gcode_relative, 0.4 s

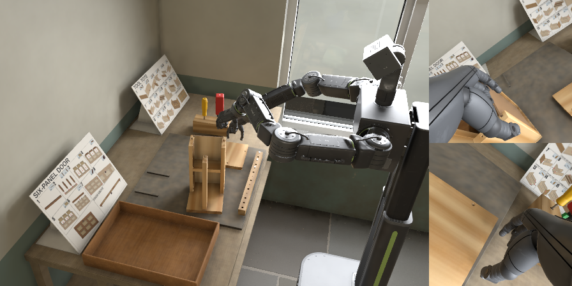R 663 -289 867, -1 17 -98, 100 4 0, 37, tips 13 5 105, 13 73 106, 5 36 63, -8 34 56, -18 33 50. L 633 28 1134, 0 -14 -99, -100 -4 0, 37, tips 13 -5 104, 13 -73 105, 5 -37 62, -8 -34 56, -18 -33 50. Base. Camera 284 1482 2134, 21 -78 -58, -96 -28 2

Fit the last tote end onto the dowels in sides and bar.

T1 G91 G1 X0.0 Y-0.5 Z-0.2 A0.0 B0.0 C0.0 S37.4
T2 G91 G1 X12.3 Y-61.8 Z-33.4 A-1.2 B0.2 C-0.1 S37.5
